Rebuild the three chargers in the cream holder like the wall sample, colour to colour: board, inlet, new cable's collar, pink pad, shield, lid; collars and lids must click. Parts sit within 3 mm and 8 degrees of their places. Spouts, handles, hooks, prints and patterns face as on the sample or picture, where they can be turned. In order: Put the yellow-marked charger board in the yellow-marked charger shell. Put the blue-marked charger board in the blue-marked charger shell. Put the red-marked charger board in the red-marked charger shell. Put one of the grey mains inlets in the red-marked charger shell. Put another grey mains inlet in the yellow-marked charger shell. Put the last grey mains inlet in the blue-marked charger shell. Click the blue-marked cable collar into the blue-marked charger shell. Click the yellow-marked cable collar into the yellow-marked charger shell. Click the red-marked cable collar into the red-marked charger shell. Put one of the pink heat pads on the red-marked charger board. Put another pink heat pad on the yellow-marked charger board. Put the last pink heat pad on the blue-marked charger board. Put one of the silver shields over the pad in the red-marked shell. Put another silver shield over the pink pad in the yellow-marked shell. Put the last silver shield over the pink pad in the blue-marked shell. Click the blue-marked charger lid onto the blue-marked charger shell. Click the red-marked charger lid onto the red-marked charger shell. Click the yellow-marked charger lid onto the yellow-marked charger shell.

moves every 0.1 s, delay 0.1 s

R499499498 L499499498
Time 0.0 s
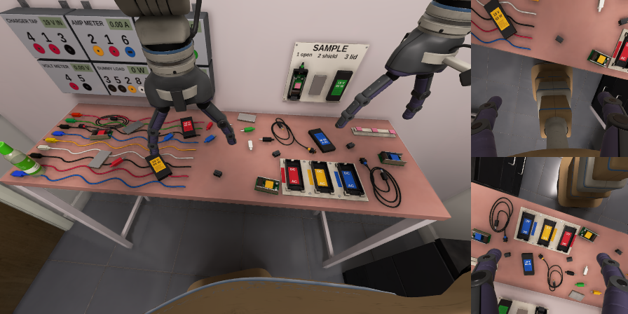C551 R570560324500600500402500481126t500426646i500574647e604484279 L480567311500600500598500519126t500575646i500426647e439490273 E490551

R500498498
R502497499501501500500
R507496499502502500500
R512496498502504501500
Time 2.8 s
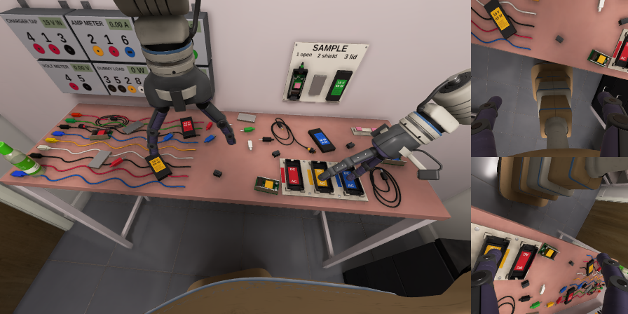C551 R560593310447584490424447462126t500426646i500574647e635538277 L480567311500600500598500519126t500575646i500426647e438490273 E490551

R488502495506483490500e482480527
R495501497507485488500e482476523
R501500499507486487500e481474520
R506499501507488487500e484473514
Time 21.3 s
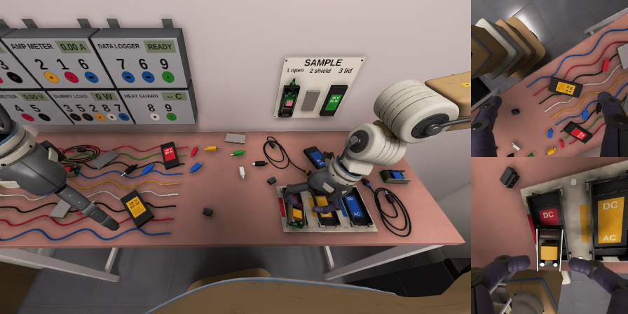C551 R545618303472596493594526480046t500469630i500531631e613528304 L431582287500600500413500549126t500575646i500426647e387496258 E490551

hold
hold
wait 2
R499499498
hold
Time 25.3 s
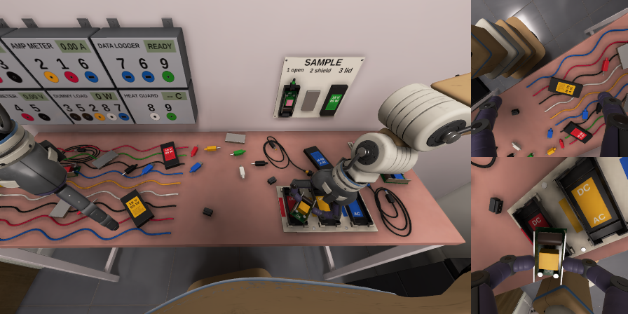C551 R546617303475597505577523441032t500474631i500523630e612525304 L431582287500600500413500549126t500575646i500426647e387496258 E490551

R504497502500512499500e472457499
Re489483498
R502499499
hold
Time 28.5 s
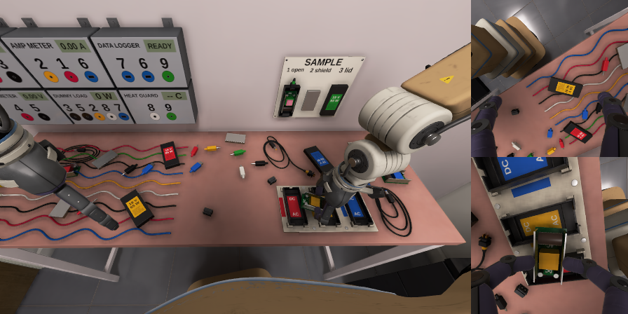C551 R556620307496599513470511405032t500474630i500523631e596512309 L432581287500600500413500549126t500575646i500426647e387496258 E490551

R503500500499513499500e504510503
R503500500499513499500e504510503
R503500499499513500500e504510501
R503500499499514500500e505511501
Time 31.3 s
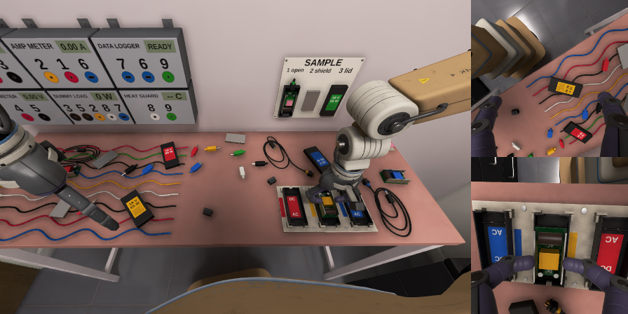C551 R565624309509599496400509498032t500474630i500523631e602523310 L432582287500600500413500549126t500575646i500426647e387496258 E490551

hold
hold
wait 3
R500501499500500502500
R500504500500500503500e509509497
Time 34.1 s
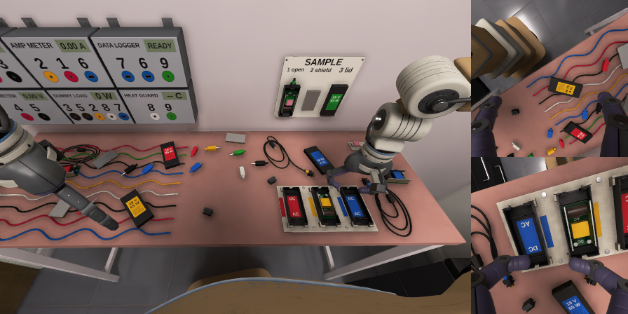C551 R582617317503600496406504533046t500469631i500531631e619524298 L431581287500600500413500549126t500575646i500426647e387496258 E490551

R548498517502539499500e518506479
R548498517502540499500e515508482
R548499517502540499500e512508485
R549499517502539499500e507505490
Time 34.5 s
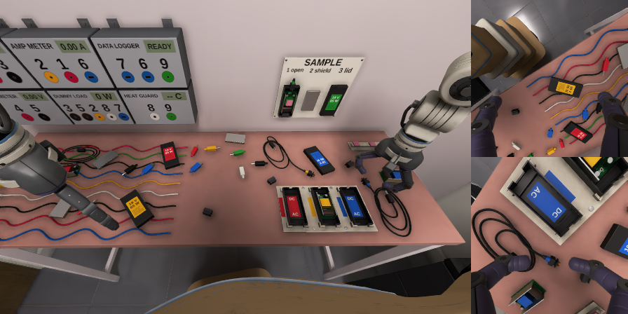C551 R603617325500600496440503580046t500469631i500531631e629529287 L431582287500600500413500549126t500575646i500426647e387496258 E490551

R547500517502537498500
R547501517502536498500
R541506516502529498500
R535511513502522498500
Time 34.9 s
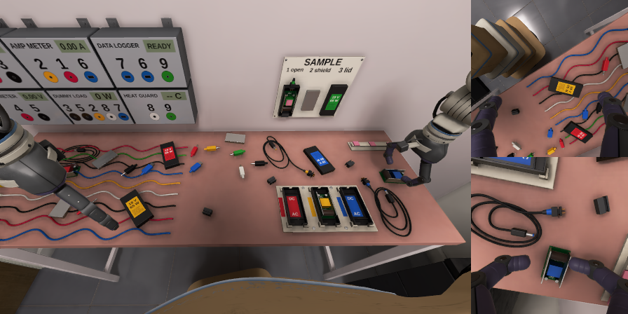C551 R623618333498600498490501600046t500469631i500531631e631531284 L431581287500600500413500549126t500575646i500426647e387496258 E490551

R522512508501512498500
R509510503501505498500
R502505501
R500501499
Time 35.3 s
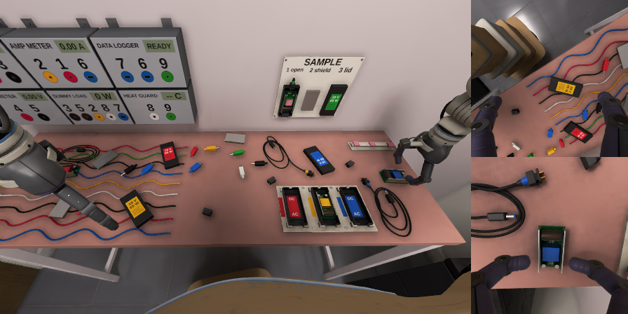C551 R631623336500600499507501600046t500469631i500531631e630533286 L431581287500600500413500549126t500575646i500426647e386496258 E490551

hold
hold
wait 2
R498498499
R497498499
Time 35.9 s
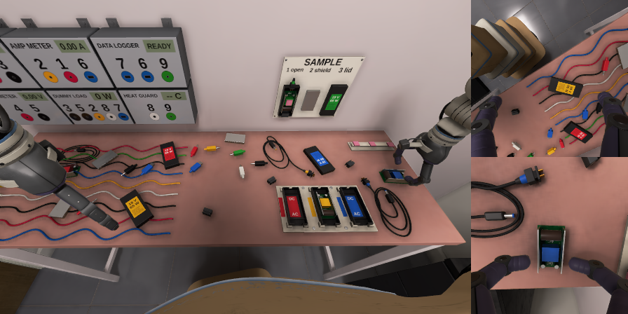C551 R631624336500600500506500600046t500469631i500531631e630533286 L431581287500600500413500549126t500575646i500426647e387496258 E490551

hold
hold
hold
R501502499
R502506500
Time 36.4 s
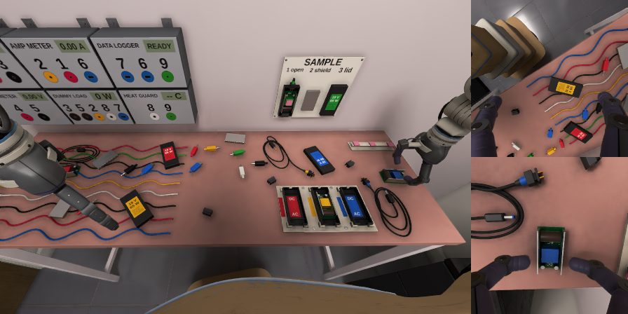C551 R631624336500600500506500600046t500469631i500531631e630533286 L431581287500600500413500549126t500575646i500426647e387496258 E490551

R501508499
R499508499
R499506499
R499504499
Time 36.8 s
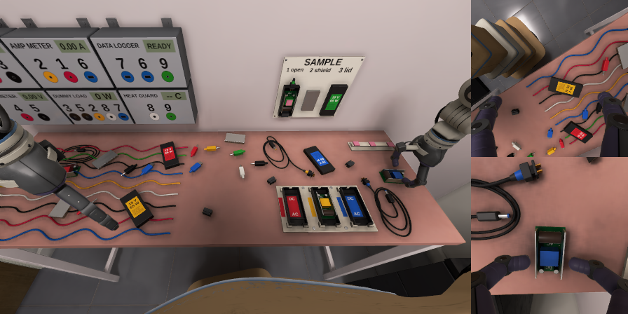C551 R632628336500600500506500600046t500469631i500531631e629534287 L431581287500600500413500549126t500575646i500426647e387496258 E490551

hold
R499499498
Rt500503500i500495500
hold
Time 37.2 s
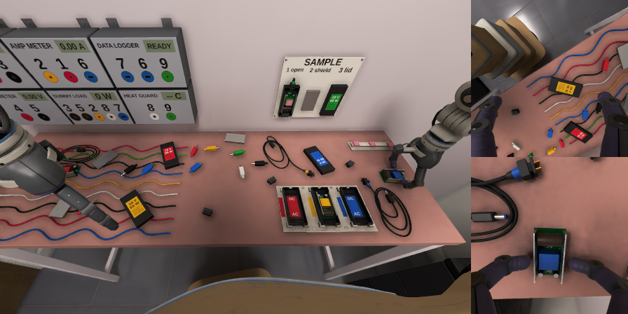C551 R632629336500600500506500600046t500469631i500531631e629535288 L431581287500600500413500549126t500575646i500426647e387496258 E490551

Ri500495500
Rt500506500i500495500
Ri500495500
Ri500495500
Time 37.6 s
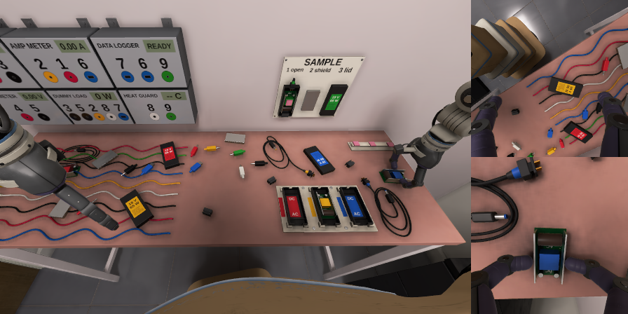C551 R632629336500600500506500600037t500472631i500526631e629535288 L431581287500600500413500549126t500575646i500426647e387496258 E490551

Rt500499499i500497499
Rt500501498i500494497
hold
Rt500504499i500494498
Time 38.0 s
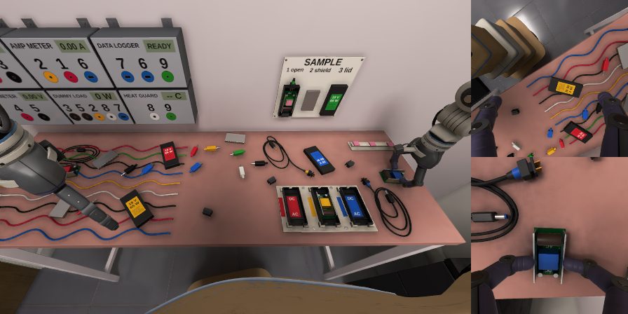C551 R632629336500600500506500600033t500474630i500523630e629535288 L431581287500600500413500549126t500575646i500426647e387496258 E490551

Rt500504499
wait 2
R499493499
R498485499
R492474500
R484466501t500505498i500493497
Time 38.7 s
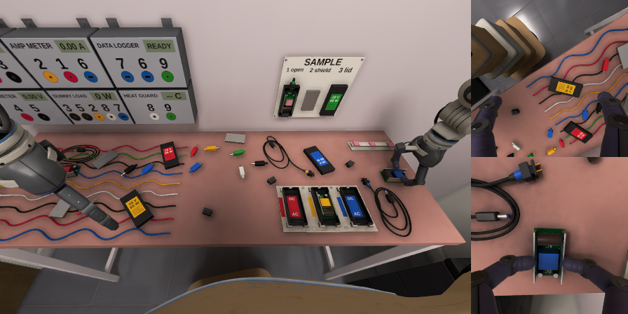C551 R631626336500600500506500600032t500474630i500523631e629534287 L431581287500600500413500549126t500575646i500426647e387496258 E490551

R475467503
R470473504t500506498i500491497
R475483503
R482490502
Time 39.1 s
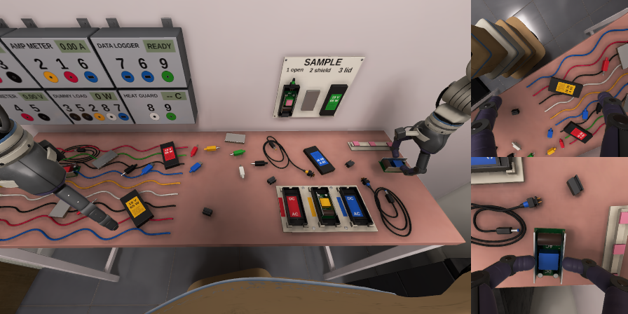C551 R622614338500600500506500600032t500474630i500523631e629530287 L431581287500600500413500549126t500575646i500426647e387496258 E490551

R491495500
hold
hold
R499498498
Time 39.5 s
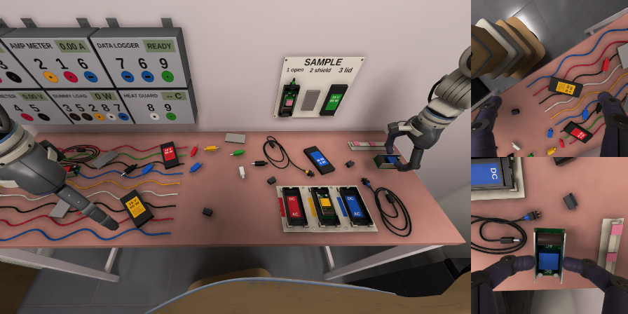C551 R618612339500600500506500600032t500474630i500523631e628529289 L431581287500600500413500549126t500575646i500426647e387496258 E490551

B500500499
B500500491
B500500475
B499501458
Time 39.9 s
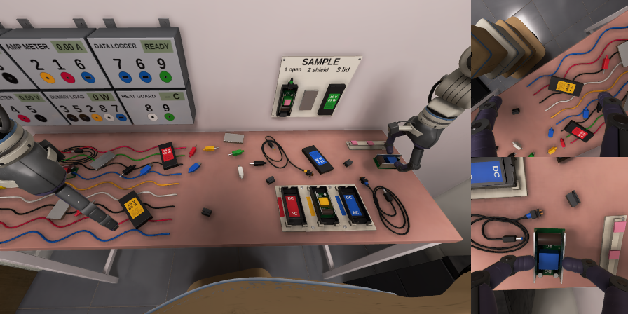C551 R618612339500600500506500600032t500475630i500523631e627529290 L431581287500600500413500549126t500575646i500426647e387496257 E490551

B499501446
B499501438
B499501435
B499502437
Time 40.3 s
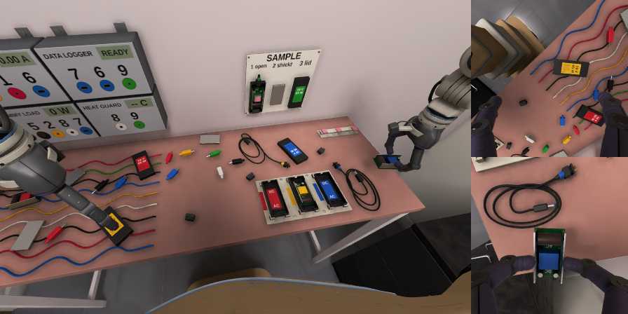C551 R618612339500600500506500600032t500475630i500523631e626529292 L431581287500600500413500549126t500575646i500426647e386496255 E490551

B500501444
B500501456
B500500473
Ri500490495
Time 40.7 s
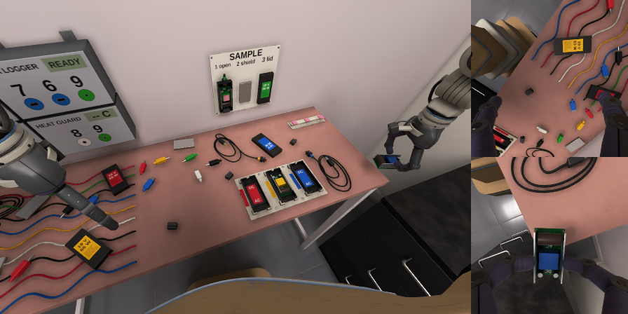C551 R618612339500600500506500600032t500474630i500523631e627529290 L431581287500600500413500549126t500575646i500426647e386496257 E490551

hold
hold
hold
hold
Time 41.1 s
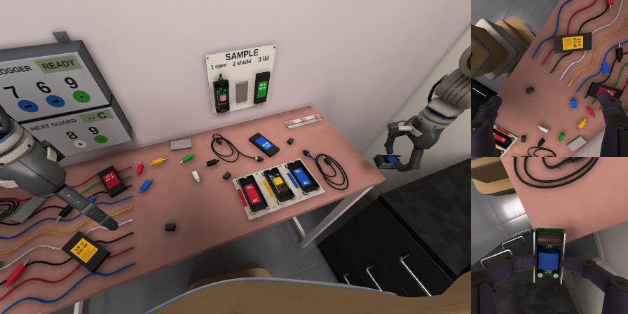C551 R618612339500600500506500600032t500474631i500523631e628529289 L431581287500600500413500549126t500575646i500426647e387496258 E490551

R494499498500494500500
R487499498500487500500
R476499498500476500500
R466500497500465500500
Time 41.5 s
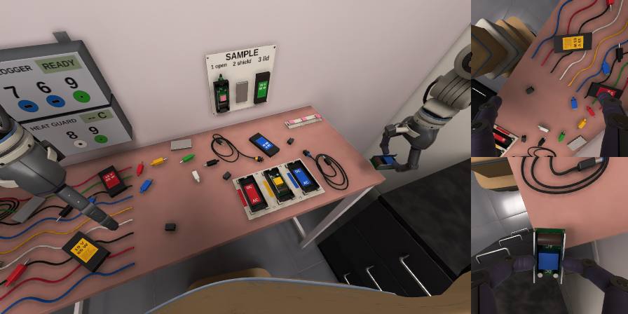C551 R614612339500600500493500600032t500474631i500523631e627528289 L431581287500600500413500549126t500575646i500426647e387496258 E490551

R457502496500458500500
R451502496500455501500
R449502496500454501500e481492519
R451502496500455501500e478490520
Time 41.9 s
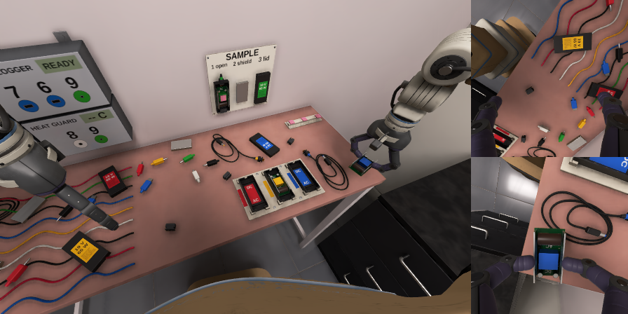C551 R595614337500600500435500576032t500474631i500523631e623527294 L431581287500600500413500549126t500575646i500426647e387496258 E490551

R450502496500454501500
R450502495500454500500
R451503496500455500500
R452505496500457501500
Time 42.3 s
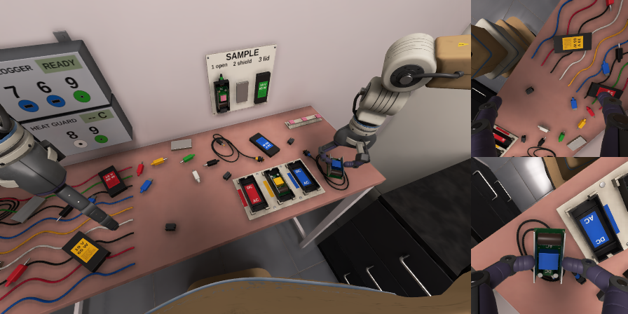C551 R574615336501600500401501517032t500474631i500523631e613524303 L431581287500600500413500549126t500575646i500426647e387496258 E490551

R456507496500463501500
R462510497500472501500e467501517
R476511498500484500500
R488510498500493500500
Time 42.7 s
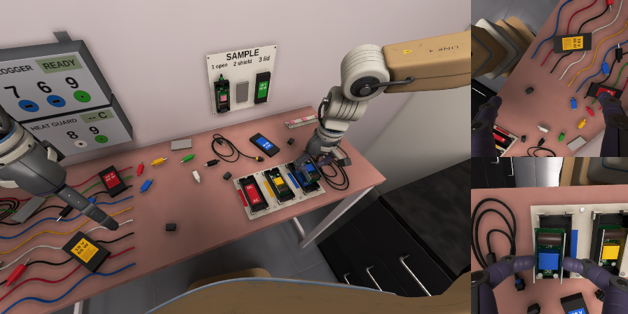C551 R556620335500600500405500468032t500474631i500523631e599524311 L432581287500600500413500549126t500575646i500426647e387496258 E490551

R497505498
hold
hold
hold
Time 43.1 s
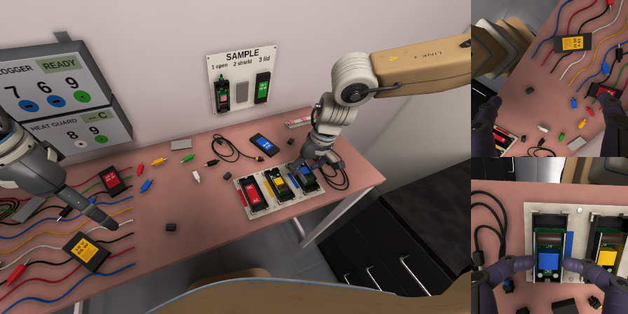C551 R555622334500600500407500464032t500474631i500523631e596525313 L432581287500600500413500549126t500575646i500426647e387496258 E490551

hold
hold
R500499499
R501499499
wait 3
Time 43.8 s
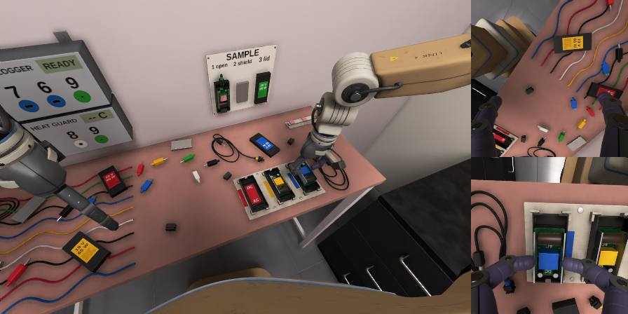C551 R555622335500600500406500465032t500474631i500523631e596525312 L432581287500600500413500549126t500575646i500426647e387496258 E490551

R500499499497499499500
R499499500495499498500
R499499500496499499500
R500500499
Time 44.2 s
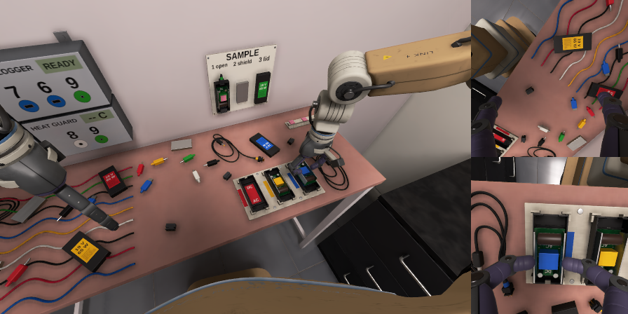C551 R555623335502600495407500464032t500474631i500523631e594526313 L432581287500600500413500549126t500575646i500426647e387496258 E490551

R500501498
R500501498
R500500499
hold
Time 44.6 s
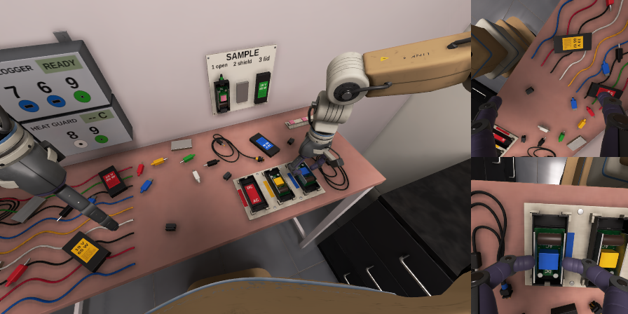C551 R555623335501600495407499463032t500474631i500523631e594526314 L432581287500600500413500549126t500575646i500426647e387496258 E490551

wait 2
R500501499500501499500
R500504499
R500504498
R500502498
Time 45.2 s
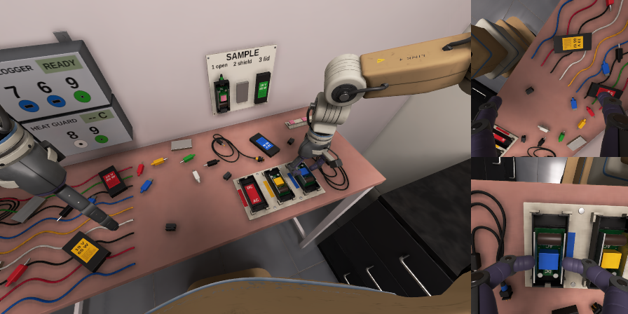C551 R555625335502600495407500464032t500474631i500523631e593527314 L432581287500600500413500549126t500575646i500426647e387496258 E490551

R500501499
R500501499t500505498i500493497
Rt500502499i500498499
Rt500499500i500501500
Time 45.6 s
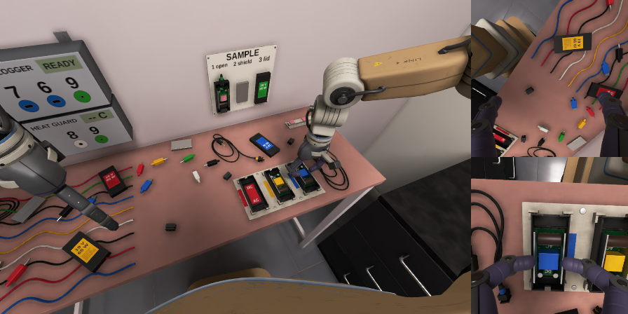C551 R555626335502600495407500464032t500474631i500523631e593528314 L432581287500600500413500549126t500575646i500426647e387496258 E490551

R500499499t500496500i500503500
Rt500494500i500506500
Rt500496500i500506500
hold
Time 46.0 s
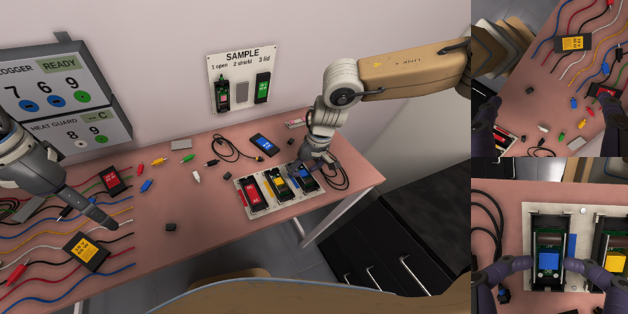C551 R555626335502600495407500464038t500471631i500525631e593528314 L432581287500600500413500549126t500575646i500426647e387496258 E490551

Rt500501500
hold
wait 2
E508501
E530505
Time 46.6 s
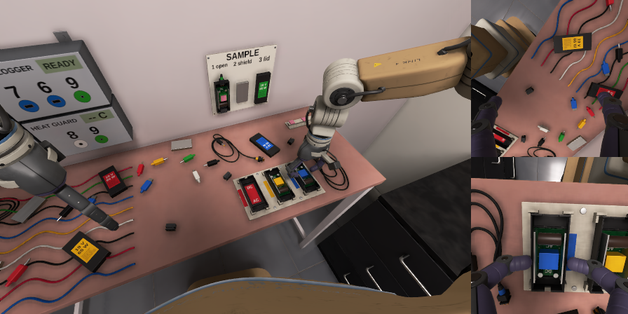C551 R555626335502600495407500464043t500470631i500529631e593528314 L432581287500600500413500549126t500575646i500426647e387496258 E490551

E557509
E573512
E568511
hold
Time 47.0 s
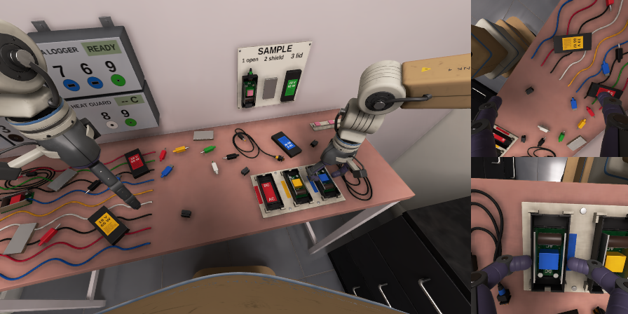C553 R573626324501600494402500482042t500470631i500529631e606528296 L443581299500600500423500564126t500575646i500426647e394495279 E500553

hold
hold
hold
hold
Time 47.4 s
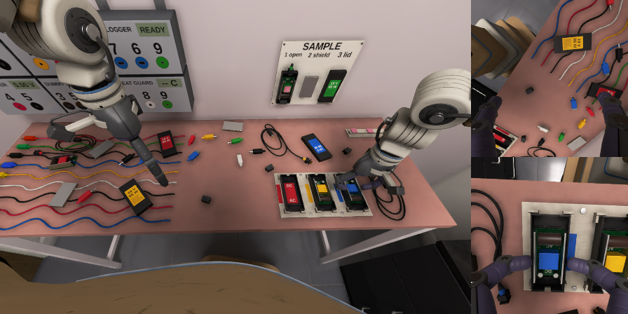C554 R586625312500600494400500497042t500470631i500529631e615527280 L454581307500600500434500575126t500575646i500426647e402495295 E509554

hold
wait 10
R499493499 L496500500t500492500i500508500
R499487499 L492502501t500488500i500512500
R496477496500498500500 L485504503500501500500t500489500i500511500
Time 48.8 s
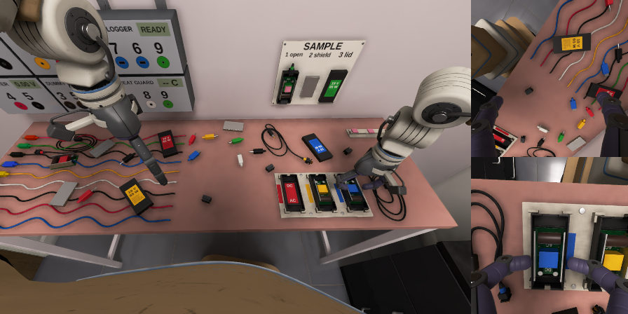C554 R586624312500600494400500497042t500470631i500529631e615527280 L453581308500600500434500575123t500570646i500430647e402495295 E509554

R493468492500495500500 L478507505500502500500t500491500i500511500
R488461487501490500500 L471509507500503500500t500493500i500511500
R484458482501487500500 L465511509500503500500i500511500
R482458479501482500500e498472490 L463512510501503500500t500495500i500511500
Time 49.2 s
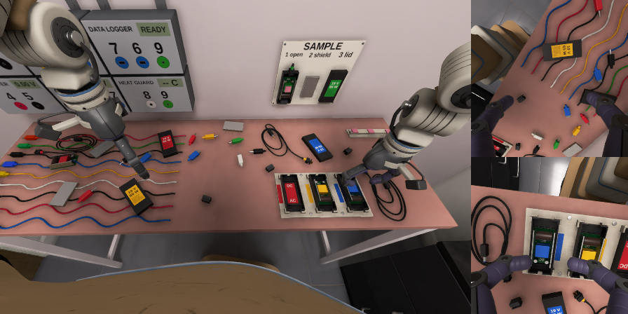C554 R582610308501600496401500487042t500470631i500529631e616519277 L443585311501600499437501577097t500558646i500445647e394499293 E509554

R481459477502479501500e495466487 L462512511501504501500t500494500i500511498
R480460476501479501500e493464485 L463512511501505501500t500493500i500511494
R481461476501482501500e493469485 L463512511501506501500t500492500i500512489
R482464478500486501500 L463512511501506501500t500492499i500512486
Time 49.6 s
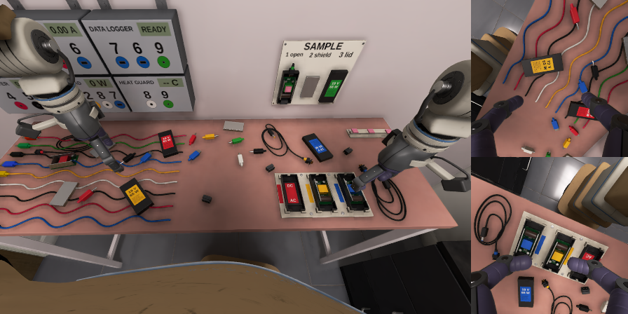C554 R575593299501600499409501459043t500470631i500529631e616505271 L427590316501600500442501581076t500551646i500459643e384507289 E509554

R485470482500490501500 L464511510501506501500t500492496i500504493
R490479487 L464512511500507501500t500492493i500503494e486512490
R494487491499498501500 L464512511500508501500t500492490i500502497e489512492
R497493495 L464511511501508501500t500490487e490511492
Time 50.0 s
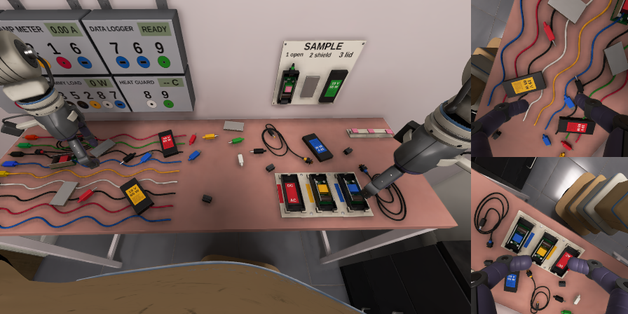C554 R569582293501600501415501448043t500470631i500529631e614497265 L411596321501600499450501587057t500540641i500467633e376514284 E509554

L463512511501509501500t500489495i500508498e492509493
R501499498500500500500 L464511511501508501500t500501501i500501500
L464511511501507501500t500501499i500499500
L464511511501507501500t500501496
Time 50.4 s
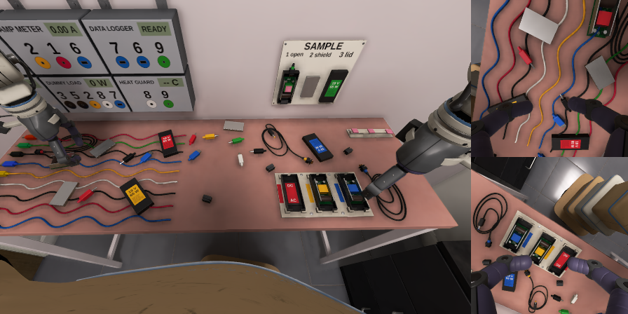C554 R569581292500600500415500448043t500470631i500529631e614496265 L394602326501600499461501592045t500533635i500472631e372519280 E509554

L464512511501506501500t500495497i500506498
L463512512501506501500t500491500i500516494
L464511511501505501500t500500499i500499500
L464511511501504501500t500502498e504509510
